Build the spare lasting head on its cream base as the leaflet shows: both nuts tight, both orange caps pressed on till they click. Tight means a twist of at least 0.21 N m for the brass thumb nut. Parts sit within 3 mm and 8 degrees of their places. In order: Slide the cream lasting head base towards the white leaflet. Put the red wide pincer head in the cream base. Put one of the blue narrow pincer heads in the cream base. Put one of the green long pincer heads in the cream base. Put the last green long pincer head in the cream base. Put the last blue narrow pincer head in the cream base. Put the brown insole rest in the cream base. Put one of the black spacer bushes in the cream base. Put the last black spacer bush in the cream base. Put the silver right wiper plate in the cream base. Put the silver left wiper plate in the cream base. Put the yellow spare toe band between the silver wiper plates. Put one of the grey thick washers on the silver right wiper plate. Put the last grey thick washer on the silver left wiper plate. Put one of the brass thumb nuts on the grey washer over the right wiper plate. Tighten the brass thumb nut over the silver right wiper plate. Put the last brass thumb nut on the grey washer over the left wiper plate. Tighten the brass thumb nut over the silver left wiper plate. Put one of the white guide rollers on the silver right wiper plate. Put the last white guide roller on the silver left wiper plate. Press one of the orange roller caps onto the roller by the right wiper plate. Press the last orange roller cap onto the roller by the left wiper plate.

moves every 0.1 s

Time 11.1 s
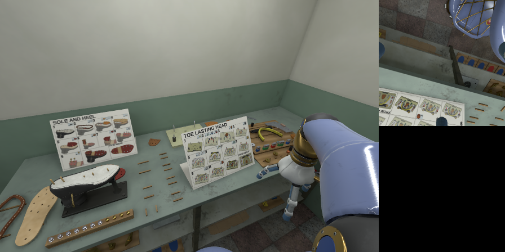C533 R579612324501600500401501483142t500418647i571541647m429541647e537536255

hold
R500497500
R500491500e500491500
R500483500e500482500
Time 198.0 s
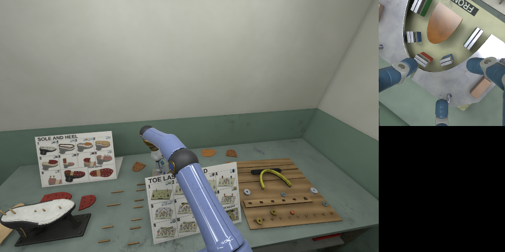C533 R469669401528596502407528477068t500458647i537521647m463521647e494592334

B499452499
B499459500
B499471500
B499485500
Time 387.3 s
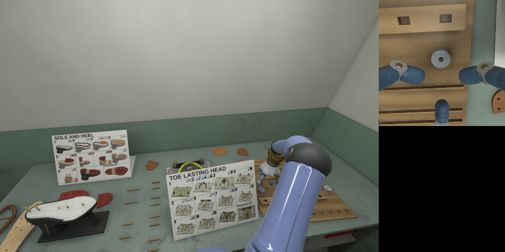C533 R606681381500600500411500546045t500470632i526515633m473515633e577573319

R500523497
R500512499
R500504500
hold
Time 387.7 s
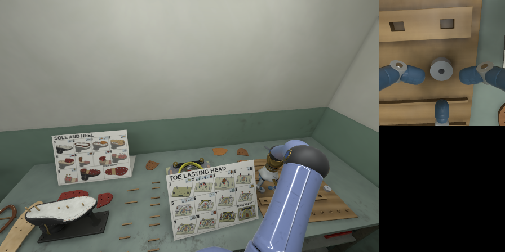C533 R606687380500600500411500546045t500470632i526515633m473515633e578576321

hold
R501509501500499500500
R501519502
R500523501
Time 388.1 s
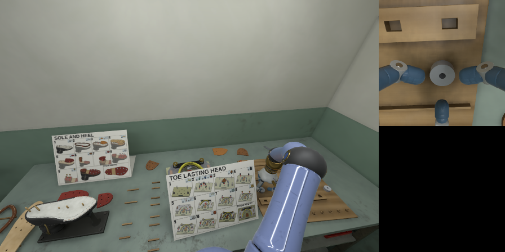C533 R606691381500600500411500545045t500470632i526515633m473515633e579579322

R500520500
R500511500
R500504500
hold
Ri498498500m503498500
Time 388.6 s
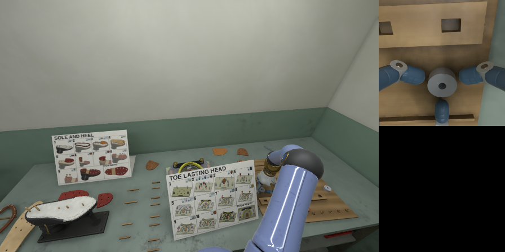C533 R606697381500600500411500545045t500470632i526515633m473515633e580582324

Rt500506500i493495500m507496500
Rt500510500i490494500m510494500
Rt500511500i491495500m510494500
Rt500508500i495497500m505497500
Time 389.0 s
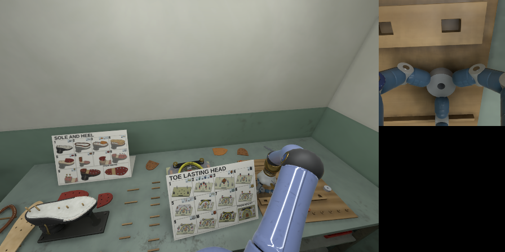C533 R606696381500600500411500545028t500477633i519511634m481511633e580582324

Rt500498499i498499498m502499498
Rt500500497i494496495m506496495
Rt500503496i490494493m509494493
Rt500505496i491495494
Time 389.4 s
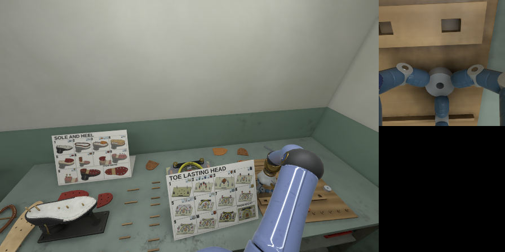C533 R606696381500600500411500545027t500476632i518510632m482510632e580582324

Rt500506497
Ri493496495
hold
hold
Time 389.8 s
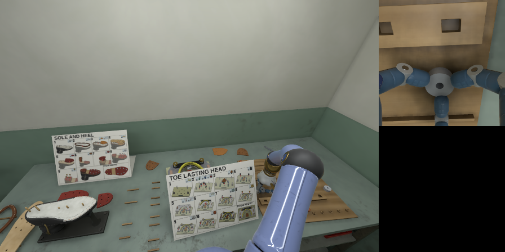C533 R606696381500600500411500545027t500476632i517510632m482510632e580582324

R500491500
R500481500
R500468501
R499459503500501500500
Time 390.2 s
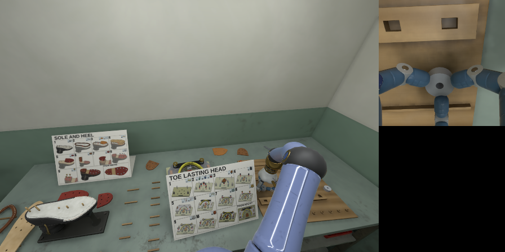C533 R606689381500600500411500545027t500476632i517510632m482510632e579577322

R497452507500502500500
R495449510500503500500i494495496m507496496
R494449515500505500500
R493449519500507500500
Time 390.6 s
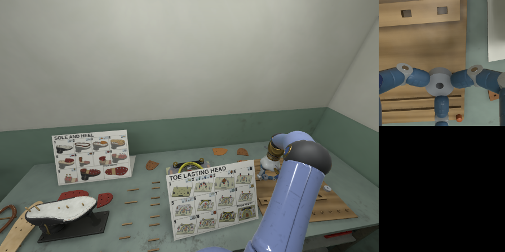C533 R605671384500600500412500548027t500476632i517510632m482510632e574569318

R491452524499509500500
R488455528499510501500
R484459531500513501500
R480464531500516500500
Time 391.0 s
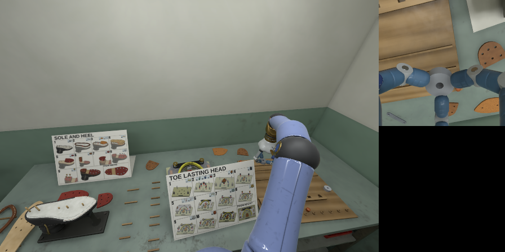C533 R599650396500600500421500562027t500476632i518510632m482510632e569569322

R470473527500521500500
R461485522500525500500
R455498514500527500500i494494496m506495496
R454508506500527500500
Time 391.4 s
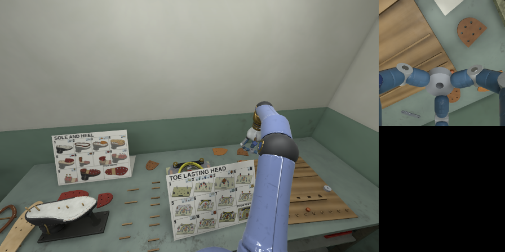C533 R584642405500600500447500585027t500476632i518510632m482510632e560571327

R453516499500527500500e479487498
R452521496500527500500
R453524493500526500500
R455526492500525500500
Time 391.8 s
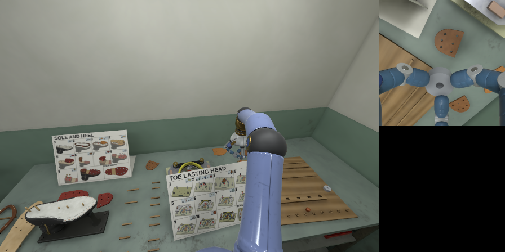C533 R567649404501600500478500598027t500476632i518509632m482510632e551566326

R457527491499523501500
R459527492500522501500
R462527492500521500500
R465528493500519500500
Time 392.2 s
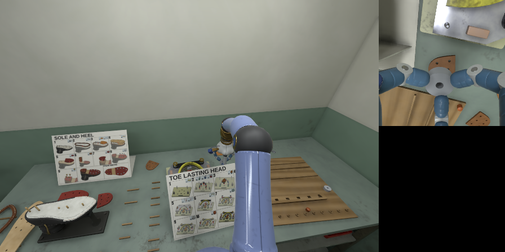C533 R547662400500600500515500599027t500476632i518509632m482510632e541564327

R470529494500516500500
R476529495500513500500
R483526496500509500500
R490521498500505500500
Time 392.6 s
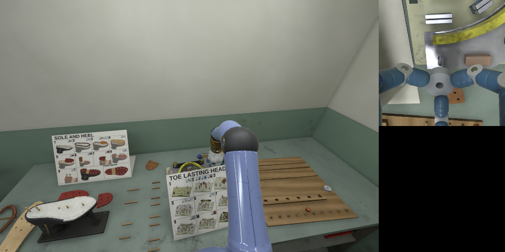C533 R537674398500600500534500594027t500476632i518509632m482510632e535567330

R496511499
hold
R500500500
Rt500507496i495494496m506494496
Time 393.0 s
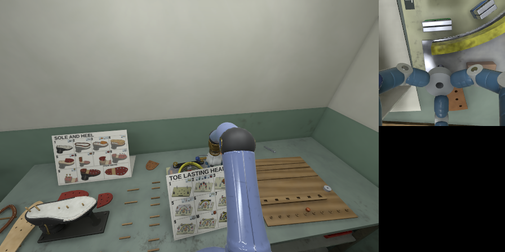C533 R536677398500600500535500594027t500476632i518509632m482510632e534569331

hold
R501501500
R501504500
R500505500
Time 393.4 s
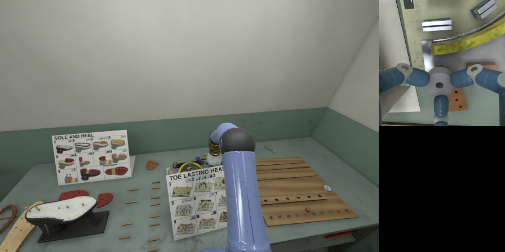C533 R536678398500600500535500594027t500476632i518509632m482509632e534569331

R500505501
R500505500
R500505500
R500505500
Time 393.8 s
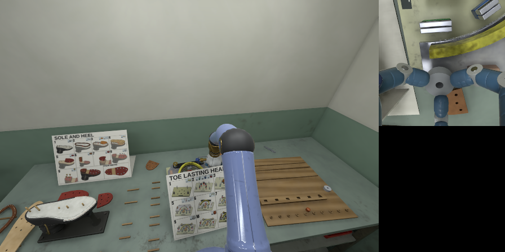C533 R536680398500600500535500594027t500476632i518509632m482509632e534570332

R500505500
R501505500
R501505500
R500505500
